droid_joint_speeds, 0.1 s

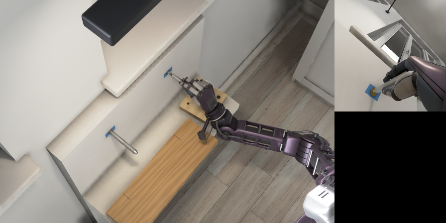R joints 23 34 -35 84 -114 -48 146, 610 -217 240, 100 1 2, -2 0 100, 6, tips 12 30 104, 20 48 105, 5 49 105, -8 36 47, -18 35 43. Torso joints 625. Base. Camera 189 351 1569, 27 -32 -91, -76 -65 0

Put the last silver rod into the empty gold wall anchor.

[0.07, -0.05, -0.03, -0.09, -0.02, 0.00, 0.03, 1.00, 0.000, 0.000, 0.000, 0.000, 0.000, 0.000, 0.000, 0.000, 0.000, 0.000, 0.000, 0.000, 0.000, 0.000, 0.000, 0.000, 0.000, 0.000, 0.00]
